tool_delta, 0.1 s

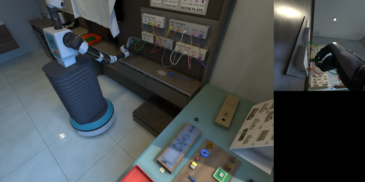R -35 654 1453, 94 -10 -34, -20 -94 -27, 5, tips 15 35 124, 24 55 126, 5 56 125, -10 42 56, -22 42 51. Base. Camera 1643, -5 68 73, 100 7 0

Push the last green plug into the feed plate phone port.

R486504537501514507495t503522492i497488495m500490495r500499501l501500500 B500500500
